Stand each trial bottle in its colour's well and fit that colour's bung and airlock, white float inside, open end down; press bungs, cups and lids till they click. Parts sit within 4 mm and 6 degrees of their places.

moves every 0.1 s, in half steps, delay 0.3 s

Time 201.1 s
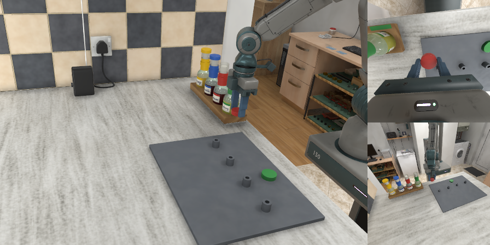C528 R554625508499600500535500406041e626518497

R488420577501500498500
R488432583
R486448595
R487464604
R485484610
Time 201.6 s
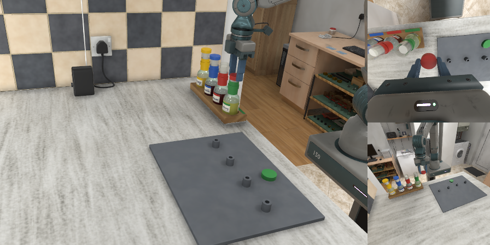C528 R551603527500600500535500406041e631516500

R485500608500498500500
R486514593
R490520577
R493522548
R496522526
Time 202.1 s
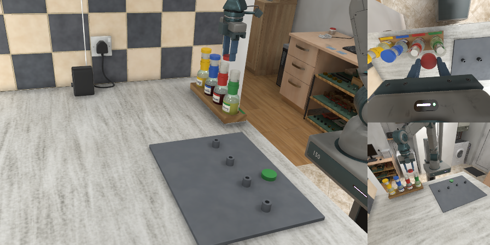C528 R547597553501600499536499407041e622520507

R498516510
R499510502
R500504500
hold
hold
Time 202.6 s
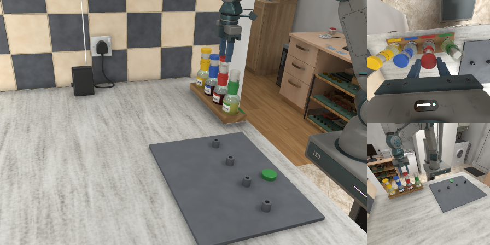C528 R546602563500600500536500407041e616523513

hold
R498504499
R499506497
R499510497
R500510500
R500510500
R500510500
